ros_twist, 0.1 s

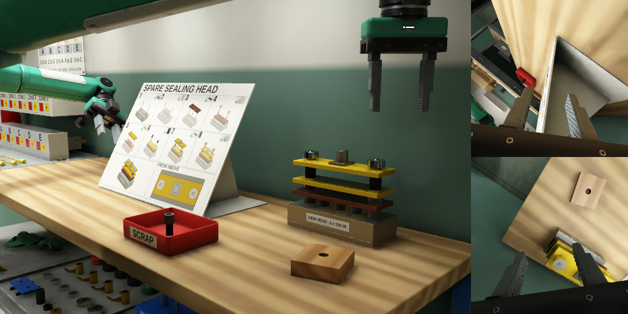R 704 -224 239, -1 0 -100, -84 55 1, 60. L 507 573 122, -15 -82 -55, 85 17 -50, 44. Base. Camera 131 -698 278, 51 84 -17, 85 -52 -1

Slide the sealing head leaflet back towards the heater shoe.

right_twist: {linear: {x: 0.000, y: -0.004, z: -0.003}, angular: {x: 0.00, y: 0.00, z: 0.00}}
right_gripper: {position: 0.060}
left_twist: {linear: {x: 0.008, y: -0.007, z: 0.002}, angular: {x: 0.00, y: 0.00, z: 0.00}}
left_gripper: {position: 0.044}
cmd_vel: {linear: {x: 0.000, y: 0.000}, angular: {z: 0.00}}
